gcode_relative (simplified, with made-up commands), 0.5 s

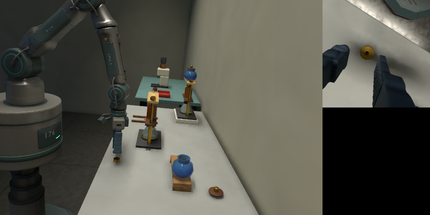R 458 57 66, -1 0 -100, -52 86 1, 42. Base. Camera 886 -836 557, -25 92 -29, 95 29 10

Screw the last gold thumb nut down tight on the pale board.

G91 G1 X-0.3 Y0.1 Z-12.4 A0.0 B0.1 C0.7 S42.3
